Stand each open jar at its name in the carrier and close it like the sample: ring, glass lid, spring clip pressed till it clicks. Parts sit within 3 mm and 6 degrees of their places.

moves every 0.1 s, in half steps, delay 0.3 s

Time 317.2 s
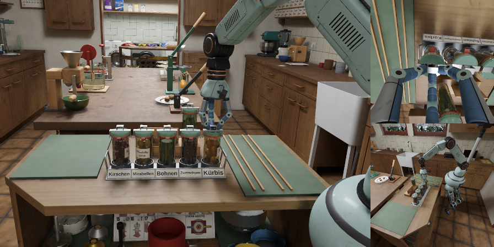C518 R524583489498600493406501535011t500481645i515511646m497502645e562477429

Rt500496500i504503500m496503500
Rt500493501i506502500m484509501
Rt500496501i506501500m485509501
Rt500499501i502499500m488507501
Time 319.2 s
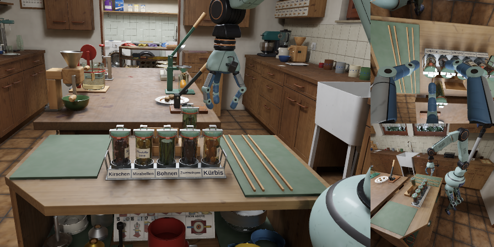C518 R526558466500600500406500535059t500462646i533519646m467519646e572459403

R500502500500500500500
hold
R500500500
hold
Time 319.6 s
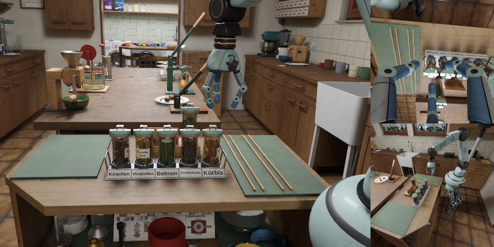C518 R526557465500600500406500534059t500462646i533519646m467519646e573458401

hold
hold
hold
hold
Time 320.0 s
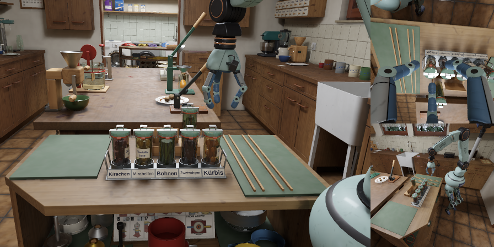C518 R526558465500600500406500534059t500462646i533519646m467519646e573458401

hold
hold
hold
hold
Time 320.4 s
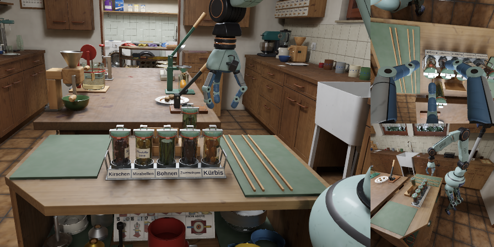C518 R526558465500600500406500534059t500462646i533519646m467519646e573458401

done
